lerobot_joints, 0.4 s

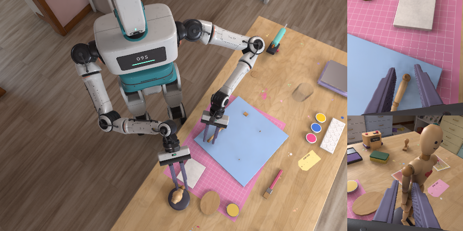R joints 54 -1 -57 82 -6 -80 -121, 672 28 220, 87 -1 -49, -1 -100 -1, 26. L joints 42 67 -67 121 -131 51 28, 462 231 46, 46 -27 -85, -50 -86 0, 36. Torso joints 377. Base. Camera 755 20 1208, -38 5 -92, 24 97 -5
{"right_j1.pos": 54.4, "right_j2.pos": -1.1, "right_j3.pos": -57.4, "right_j4.pos": 82.1, "right_j5.pos": -6.4, "right_j6.pos": -79.8, "right_j7.pos": -120.8, "right_grip.pos": 21, "left_j1.pos": 41.9, "left_j2.pos": 67.2, "left_j3.pos": -66.6, "left_j4.pos": 120.5, "left_j5.pos": -130.5, "left_j6.pos": 51.0, "left_j7.pos": 27.8, "left_grip.pos": 28, "t1.pos": 377.0, "forward.pos": 0.0, "left.pos": 0.0, "turn_left.pos": 0.0}

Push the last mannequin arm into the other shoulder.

{"right_j1.pos": 54.4, "right_j2.pos": -1.1, "right_j3.pos": -57.4, "right_j4.pos": 82.1, "right_j5.pos": -6.4, "right_j6.pos": -79.8, "right_j7.pos": -120.8, "right_grip.pos": 21, "left_j1.pos": 41.9, "left_j2.pos": 67.2, "left_j3.pos": -66.6, "left_j4.pos": 120.6, "left_j5.pos": -130.6, "left_j6.pos": 51.0, "left_j7.pos": 27.8, "left_grip.pos": 0, "t1.pos": 377.0, "forward.pos": 0.0, "left.pos": 0.0, "turn_left.pos": 0.0}
